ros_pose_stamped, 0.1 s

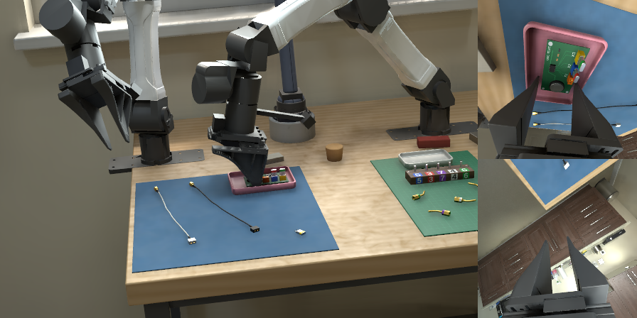R 403 -348 975, 68 16 -71, 15 92 35, 30. L 251 -113 820, 3 -20 -98, 100 3 2, 54. Camera 1590 -248 1398, -93 7 -37, 11 99 -7
right_pose: {position: {x: 0.4026, y: -0.3479, z: 0.9754}, orientation: {x: 0.136, y: 0.916, z: 0.141, w: 0.351}}
right_gripper: {position: 0.0296}
left_pose: {position: {x: 0.2513, y: -0.1135, z: 0.8198}, orientation: {x: 0.695, y: 0.712, z: -0.063, w: 0.080}}
left_gripper: {position: 0.0544}

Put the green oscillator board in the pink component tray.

right_pose: {position: {x: 0.4026, y: -0.3479, z: 0.9754}, orientation: {x: 0.135, y: 0.916, z: 0.141, w: 0.351}}
right_gripper: {position: 0.0292}
left_pose: {position: {x: 0.2511, y: -0.1106, z: 0.8219}, orientation: {x: 0.695, y: 0.713, z: -0.058, w: 0.077}}
